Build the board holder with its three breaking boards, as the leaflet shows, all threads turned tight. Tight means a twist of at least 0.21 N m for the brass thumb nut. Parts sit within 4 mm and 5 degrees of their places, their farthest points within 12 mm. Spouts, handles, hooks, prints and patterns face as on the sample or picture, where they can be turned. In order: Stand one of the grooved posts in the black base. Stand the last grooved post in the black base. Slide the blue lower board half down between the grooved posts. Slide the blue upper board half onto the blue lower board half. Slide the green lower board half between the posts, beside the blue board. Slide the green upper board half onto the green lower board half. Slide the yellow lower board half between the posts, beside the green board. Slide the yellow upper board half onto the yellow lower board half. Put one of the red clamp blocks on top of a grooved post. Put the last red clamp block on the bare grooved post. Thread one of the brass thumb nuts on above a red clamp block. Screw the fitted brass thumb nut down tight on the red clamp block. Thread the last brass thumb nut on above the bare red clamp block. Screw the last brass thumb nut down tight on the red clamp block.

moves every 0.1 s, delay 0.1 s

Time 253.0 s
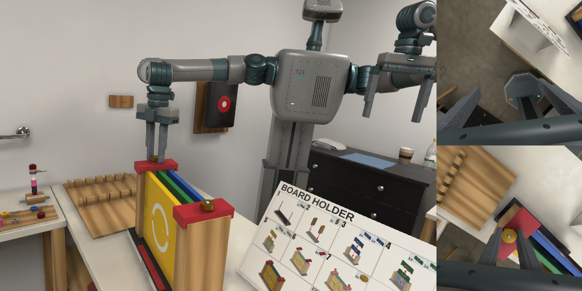C515 R451573457500600500590500456031e429503540 L620521438500600500400500508128e703467451

R501499501500563500500
R501499501500565500500
R501499501500566500500
R501499501500567500500e500499498
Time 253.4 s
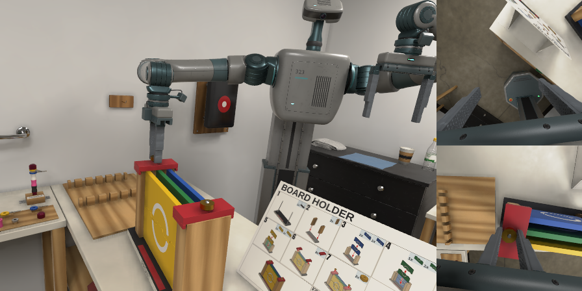C515 R451573457500600500544500410031e429503540 L620521438500600500400500508128e703467451

R501499501500567500500
R501499501500567500500
R501499501499567500500
R501499501499567500500
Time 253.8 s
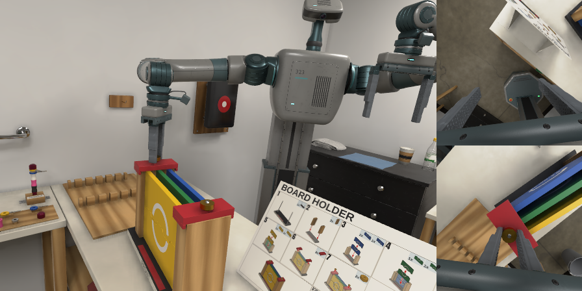C515 R451573457500600500470500405031e429503539 L620521438500600500400500508128e703467451

R501499501499567500500
R501499501500566500500
R501499501500566500500
R501499501500567500500
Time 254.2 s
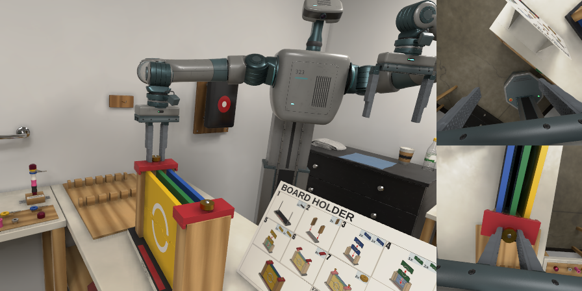C515 R451573457500600500413500451031e429503540 L620521438500600500400500508128e703467451

R501499501500567500500
R501499501500567500500
R501499501500567500500
R501499501500567500500
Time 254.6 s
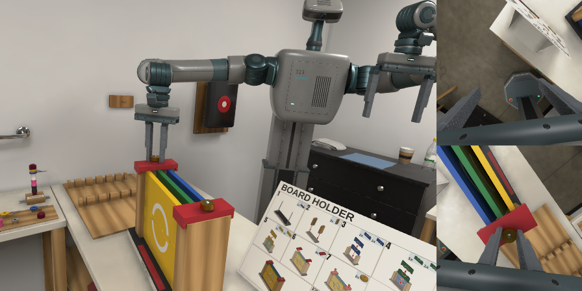C515 R451573457500600500403500525031e429504540 L620521438500600500400500508128e703467451

R501499501500567500500
R501499501500566500500
R501499501500566500500
R501499501500563500500e501501496
